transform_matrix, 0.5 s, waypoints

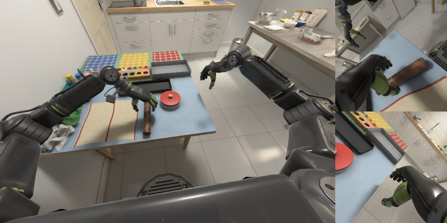R 589 -308 108, 0 0 -100, 97 22 0, 70, tips 15 4 125, 21 90 126, 4 89 126, -12 90 122, -27 91 108. L 466 52 74, 0 0 -100, 6 100 0, 68, tips 15 -5 124, 21 -88 125, 4 -88 125, -12 -88 122, -27 -90 108. Base. Camera 97 -12 518, 60 -8 -79, -14 -99 0
right matrix: -0.222 0.975 -0.002 0.589 0.975 0.222 0.005 -0.308 0.005 -0.001 -1.000 0.108; gripper: 0.070; thumb: 0.015 0.004 0.125; index: 0.021 0.090 0.126; middle: 0.004 0.089 0.126; ring: -0.012 0.090 0.122; little: -0.027 0.091 0.108
left matrix: -0.998 0.065 -0.003 0.466 0.065 0.998 -0.001 0.052 0.003 -0.001 -1.000 0.074; gripper: 0.068; thumb: 0.015 -0.005 0.124; index: 0.021 -0.088 0.125; middle: 0.004 -0.088 0.125; ring: -0.012 -0.088 0.122; little: -0.027 -0.090 0.108
base: 0.000 0.000 0.000

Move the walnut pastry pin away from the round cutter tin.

right matrix: -0.222 0.975 -0.002 0.589 0.975 0.222 0.004 -0.309 0.004 -0.001 -1.000 0.108
left matrix: -0.998 0.064 -0.003 0.466 0.064 0.998 -0.001 0.050 0.003 -0.001 -1.000 0.021; ring: -0.012 -0.089 0.122
